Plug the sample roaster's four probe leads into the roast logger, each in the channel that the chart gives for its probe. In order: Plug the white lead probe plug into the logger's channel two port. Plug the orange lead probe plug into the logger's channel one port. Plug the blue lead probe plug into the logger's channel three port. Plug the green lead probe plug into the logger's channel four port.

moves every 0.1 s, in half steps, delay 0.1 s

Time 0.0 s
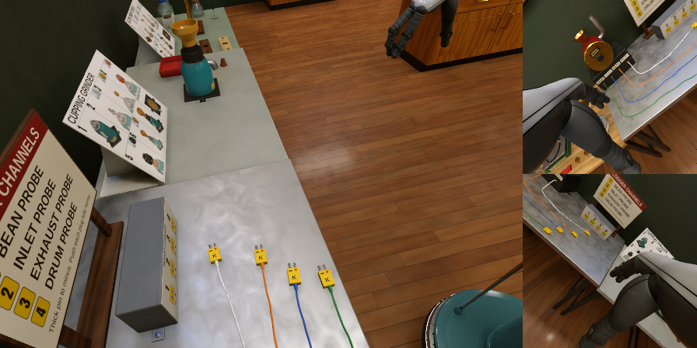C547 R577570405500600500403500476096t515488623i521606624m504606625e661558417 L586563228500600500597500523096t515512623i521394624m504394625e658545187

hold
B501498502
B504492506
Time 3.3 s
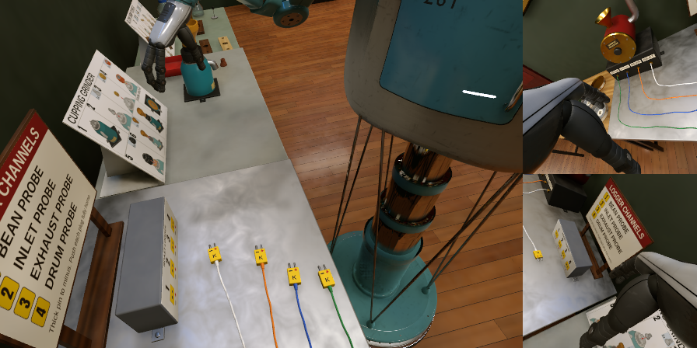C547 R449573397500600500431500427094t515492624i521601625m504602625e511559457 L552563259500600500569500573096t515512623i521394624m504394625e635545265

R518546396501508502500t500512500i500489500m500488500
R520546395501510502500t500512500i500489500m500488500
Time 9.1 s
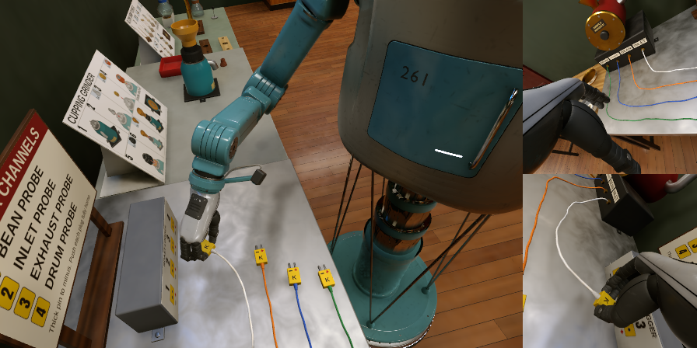C547 R460629325493600503460500408019t515529624i520563625m504563625e493595414 L552589259500600500569500573096t515512623i521394624m504394625e631578267

R489508488498434499500
R482516486500434500500
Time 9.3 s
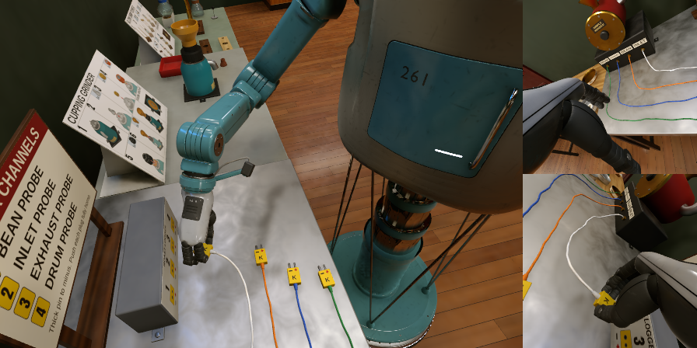C547 R460630324493600501483500401019t515529624i520563625m505563625e488591415 L552589259500600500569500573096t515512623i521394624m504394625e631578267

R478524485500438500500
R472530487499458498500
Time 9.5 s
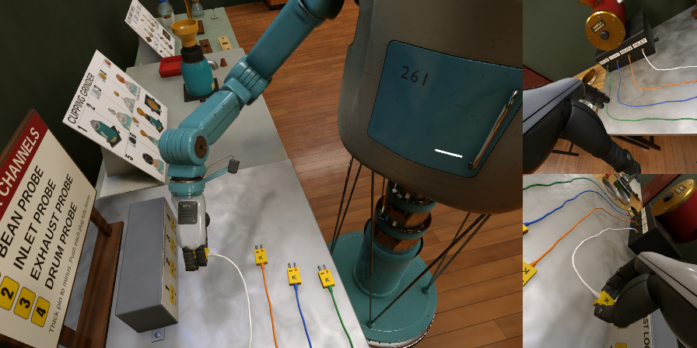C547 R458632323492600500507500400019t515529624i520563625m505563625e483587414 L552589259500600500569500573096t515512623i521394624m504394625e631578267

R472530489498478499500
R484518494
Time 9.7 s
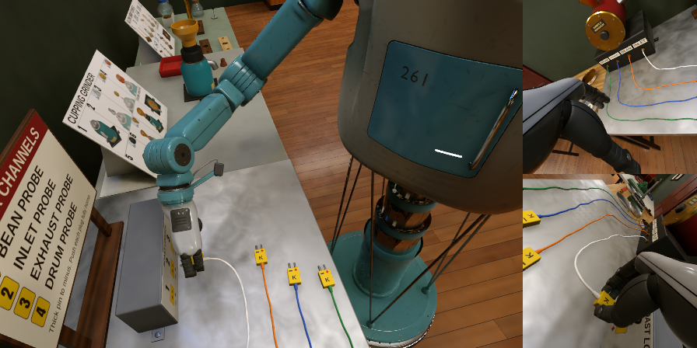C547 R455635321493600499520500402019t515529624i520563625m504563625e480585410 L552589259500600500569500573096t515512623i521394624m504394625e631578267

hold
hold
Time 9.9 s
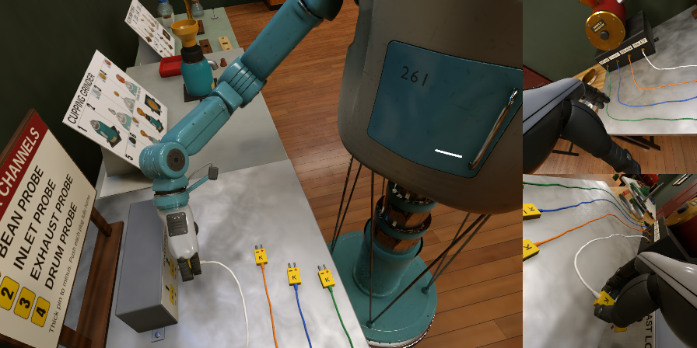C547 R453637321493600498522499402019t515529624i520563625m505563625e480585408 L552589259500600500569500573096t515512623i521394624m504394625e631578267

hold
hold
R492500502501496498500
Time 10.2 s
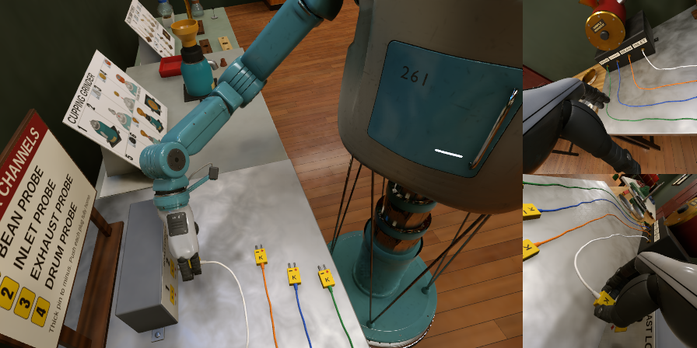C547 R453637321493600498522499402019t515529624i520563625m505563625e480585408 L552589259500600500569500573096t515512623i521394624m504394625e631578267

R484500502501492496500
R482500501
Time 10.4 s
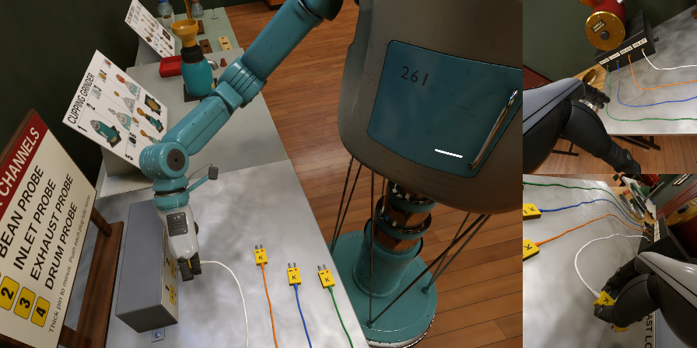C547 R453637321494600498523499403019t515529624i520563625m505563625e480585408 L552589259500600500569500573096t515512623i521394624m504394625e631578267

R482500496
R482500496500498500500
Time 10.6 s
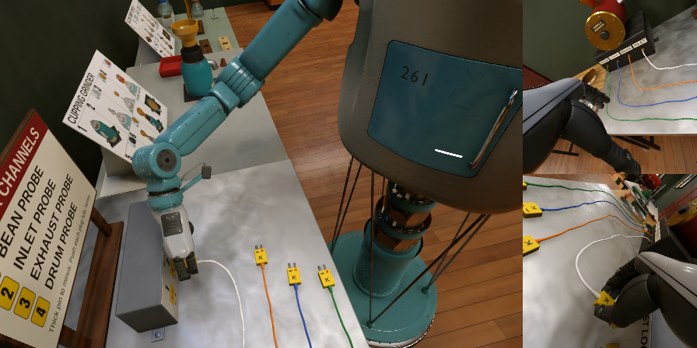C547 R451637321495600498525499403019t515529624i520563625m505563625e479584406 L552589259500600500569500573096t515512623i521394624m504394625e631578267

R479498497500496500500
R475498498501492502500
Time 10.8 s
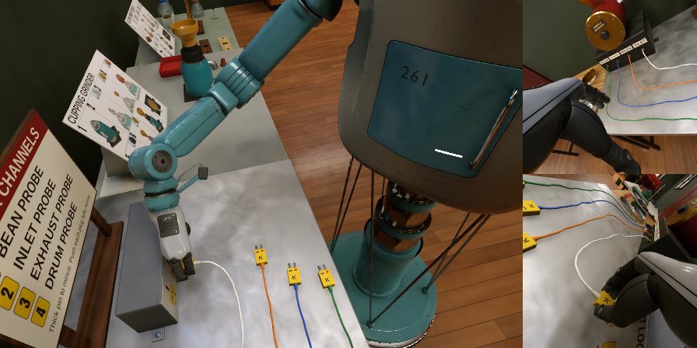C547 R449637321496600498526499403019t516529624i520563625m505563625e478583405 L552589259500600500569500573096t515512623i521394624m504394625e631578267

R475500498501490502500t501527490
R475500498501490502500
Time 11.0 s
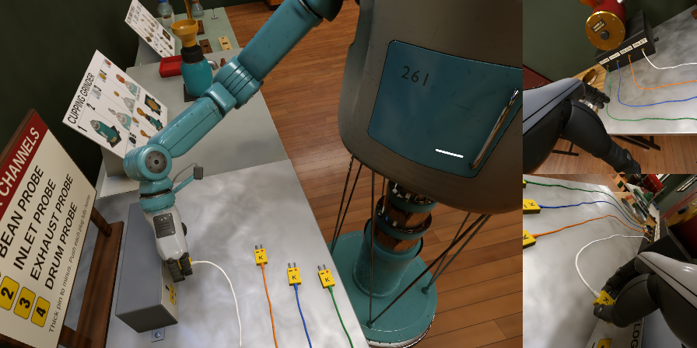C547 R448637320496600498529499404019t517529624i520563625m505563625e478582403 L553589259500600500569500573096t515512623i521394624m504394625e631578267

R475500500501488502500
R479500499501488502500t496527490i500481493
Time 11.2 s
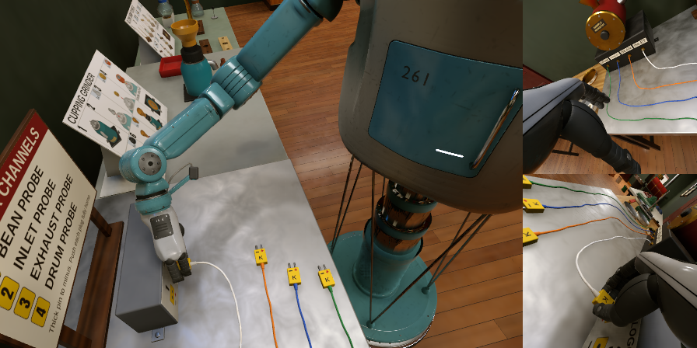C547 R447637320496600498533499405019t519530624i520564625m505563625e477581401 L553589259500600500569500573096t515512623i521394624m504394625e631578267

R484500500501492502500
R487498499499506502500
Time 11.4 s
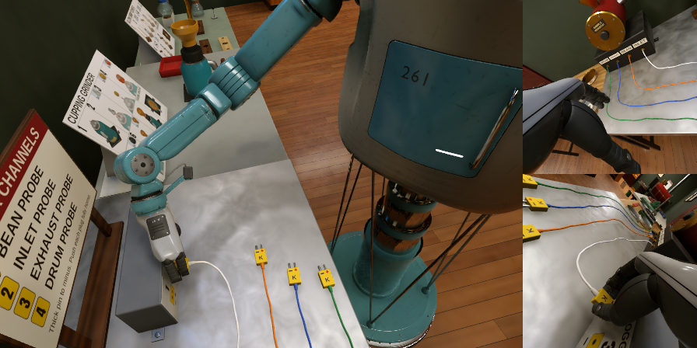C547 R446637320497600498537499407018t520530624i520564625m505563625e476580399 L553589259500600500569500573096t515512623i521394624m504394625e631578267

R491500498499522502500
R498500501501524502500t493526490i499480492
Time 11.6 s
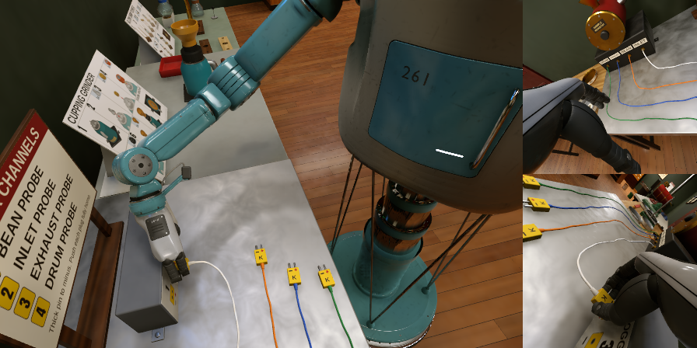C547 R446637320497600498537499407018t520530624i521564626m505563625e476581399 L553589259500600500569500573096t515512623i521394624m504394625e631578267

R507500502501520502500
R507500502
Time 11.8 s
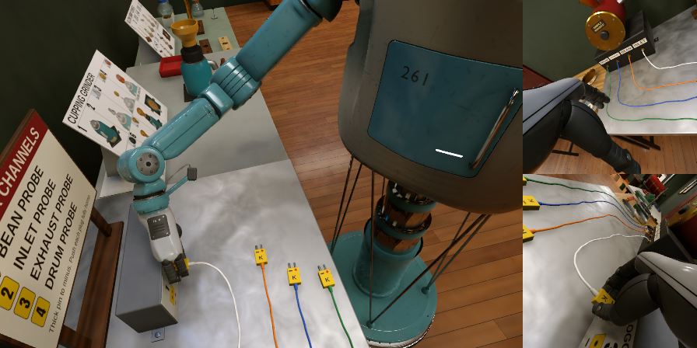C547 R446637320496600498528499404019t518530624i521564626m505563625e477582402 L552589259500600500569500573096t515512623i521394624m504394625e631578267

hold
hold
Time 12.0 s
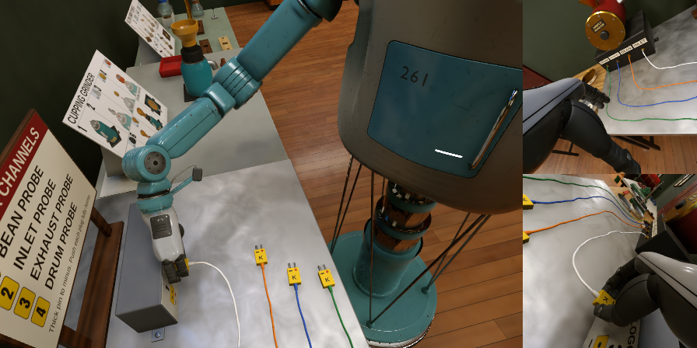C547 R447637320495600498524499403019t516529624i520563625m505563625e478583404 L552589259500600500569500573096t515512623i521394624m504394625e631578267

R502500499500500500500
Rt498521493i500486495m500492497
R500500500t499507498i500495499m500497499
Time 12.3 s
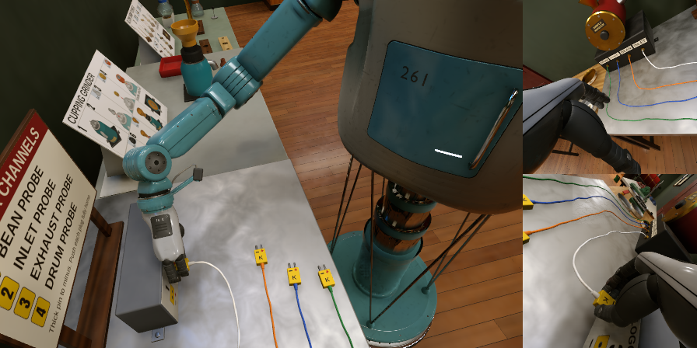C547 R447637320495600498523499403019t515529624i520563625m505564625e478583404 L552589259500600500569500573096t515512623i521394624m504394625e631578267

R498500501t500499500i500501500m500501500
R498498501t500499500i500502500m500501500
R500494500t500499500i500502500m500502500
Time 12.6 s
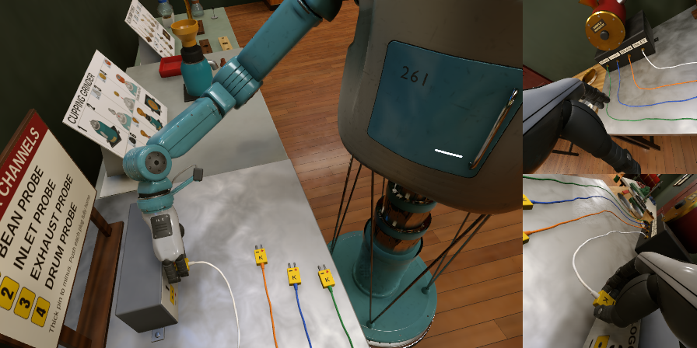C547 R447637320495600498523499403021t515528624i520564625m504564625e478583404 L552589259500600500569500573096t515512623i521394624m504394625e631578267

R511474503t500498500i500502500m500502500
R528454505500504500500t500495500i500505500m500506500
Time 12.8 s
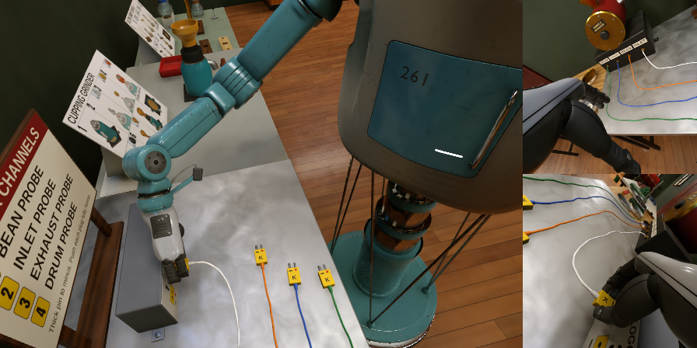C547 R447636320495600498523499403024t515527625i520565625m504566626e478583404 L552589259500600500569500573096t515512623i521394624m504394625e631578267

R553452511502522499500t500490500i500511500m500510500
R572460514502544499500t500488500i501512500m500512500
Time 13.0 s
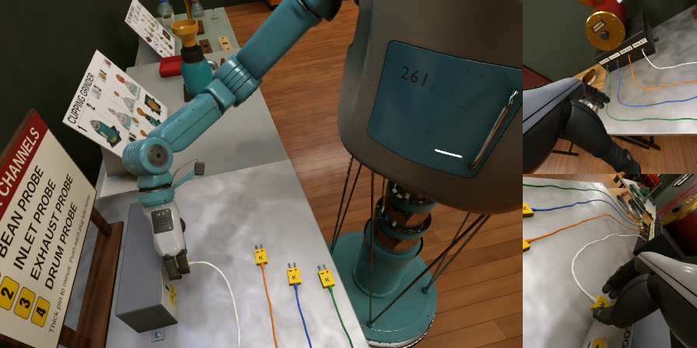C547 R449632321495600498522499403027t515525624i520567625m504567625e477582406 L552589259500600500569500573096t515512623i521394624m504394625e631578267

R574474514500560500500t500491500
R567486509500568500500t500496500
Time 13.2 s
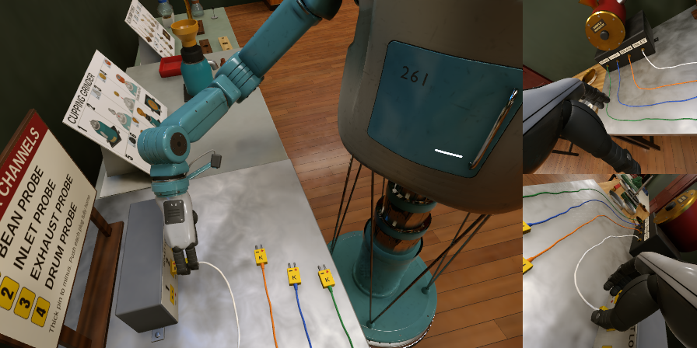C547 R457627322495600500508500400041t515519625i520575625m504575625e479584412 L552589259500600500569500573096t515512623i521394624m504394625e631578267

R560494507500572500500
R553500507502574499500
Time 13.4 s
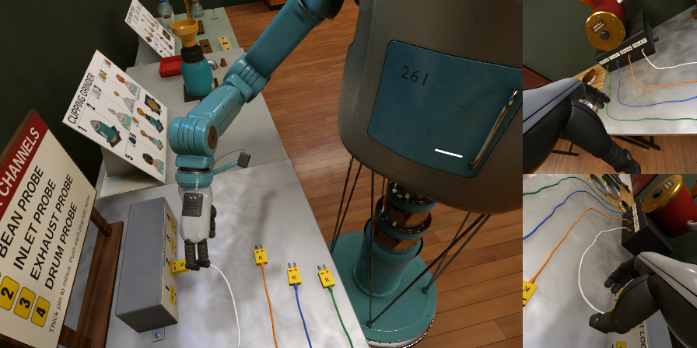C547 R464626323495600501483500401049t515514625i521579625m504579626e484588416 L552589259500600500569500573096t515512623i521394624m504394625e631578267

R550504508502574499500
R548506508501574502500
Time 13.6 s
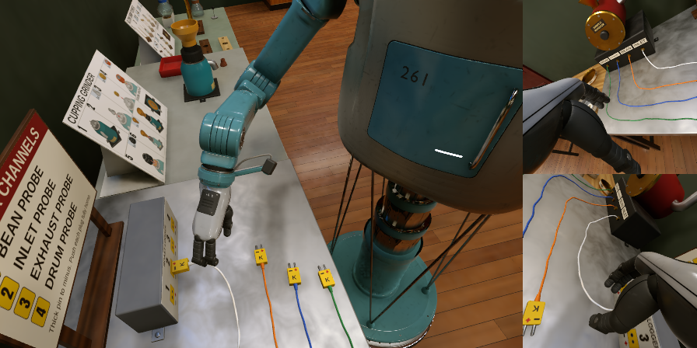C547 R470625324495600503458501409050t515514625i521579625m504579625e490593415 L552589259500600500569500573096t515512623i521394624m504394625e631578267

R545508507501574502500
R545512507502574501500
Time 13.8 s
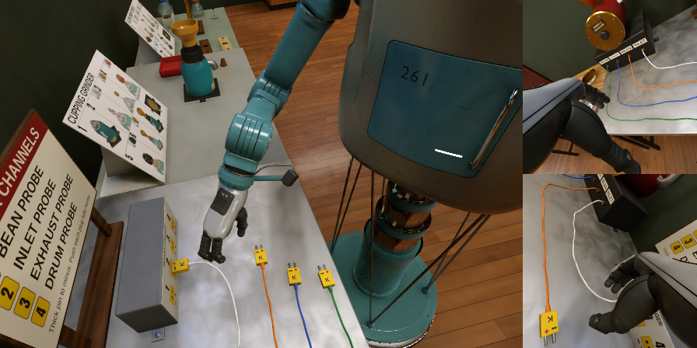C547 R475626325496600504435500424050t515514625i521579625m504579625e497598412 L552589259500600500569500573096t515512623i521394624m504394625e631578267

R545518507504574501500
R543522505504570501500
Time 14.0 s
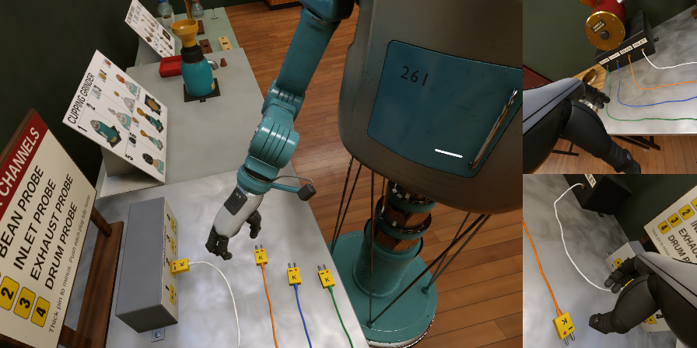C547 R479627325497600505417500444050t515514625i521579625m504579625e506601407 L552589259500600500569500573096t515512623i521394624m504394625e631578267

R534526504502554501500
R521526503502534501500
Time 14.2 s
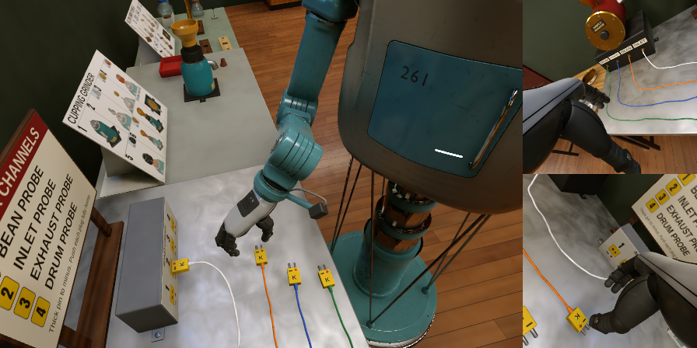C547 R484629326499600506405501467050t515514625i521579625m504579625e513604401 L552589259500600500569500573096t515512623i521394624m504394625e631578267

R509518502502516499500
hold
